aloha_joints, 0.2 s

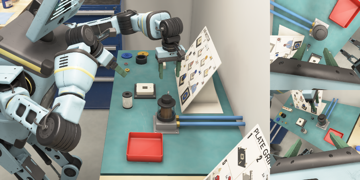R joints 118 40 -47 126 -84 91 41, 408 -91 348, 38 53 -76, 75 -66 -8, 97. L joints 129 13 -85 63 -83 103 162, 595 84 234, 1 0 -100, -93 -36 -1, 60. Torso joints 411. Base. Camera 678 -1134 925, -16 83 -53, 98 18 -1
[2.253, 0.229, -1.479, 1.100, -1.442, 1.790, 2.834, 0.55, 2.065, 0.703, -0.818, 2.197, -1.469, 1.581, 0.715, 0.88, 0.411, 0.000, 0.000, 0.000]

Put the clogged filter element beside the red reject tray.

[2.251, 0.230, -1.479, 1.102, -1.443, 1.789, 2.826, 0.55, 2.065, 0.704, -0.817, 2.197, -1.469, 1.581, 0.715, 0.88, 0.411, 0.000, 0.000, 0.000]
